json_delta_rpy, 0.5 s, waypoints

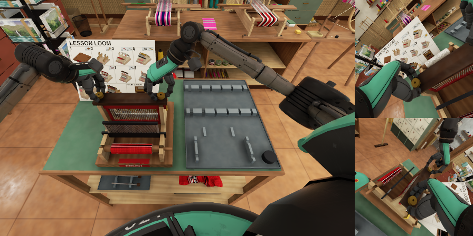R 479 -117 1041, 1 -2 -100, 18 98 -2, 30, tips 14 25 124, 24 69 125, 6 70 125, -10 40 60, -21 39 54. L 555 89 1043, -1 0 -100, -94 34 1, 30, tips 16 -24 124, 24 -69 125, 6 -70 125, -10 -40 62, -22 -39 55. Base. Head -20 51. Camera 80 -27 1427, 58 -22 -79, -35 -94 1

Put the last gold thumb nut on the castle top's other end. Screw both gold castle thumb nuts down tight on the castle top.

{"right": {"position": {"x": 1.1, "y": 0.1, "z": 0.6}, "rotation": {"roll": 0.2, "pitch": 0.7, "yaw": 48.8}, "grip": 0.20, "thumb": {"thumb_x": 0.8, "thumb_y": 3.8, "thumb_z": 0.4}, "index": {"index_x": 0.0, "index_y": -5.9, "index_z": 0.0}, "middle": {"middle_x": 0.0, "middle_y": -5.0, "middle_z": 0.0}, "ring": {"ring_x": 0.0, "ring_y": -0.1, "ring_z": 5.9}, "little": {"little_x": -0.1, "little_y": -0.3, "little_z": 5.8}}, "left": {"position": {"x": -0.1, "y": -0.8, "z": -0.7}, "rotation": {"roll": 0.4, "pitch": -0.3, "yaw": 48.4}, "grip": 0.23, "thumb": {"thumb_x": -1.1, "thumb_y": -2.7, "thumb_z": 0.0}, "index": {"index_x": 0.0, "index_y": 5.4, "index_z": 0.0}, "middle": {"middle_x": 0.3, "middle_y": 6.7, "middle_z": 0.0}, "ring": {"ring_x": 0.0, "ring_y": 0.0, "ring_z": 4.1}, "little": {"little_x": 0.2, "little_y": 0.3, "little_z": 5.0}}, "head": {"pan": 0.1, "tilt": 0.0}}
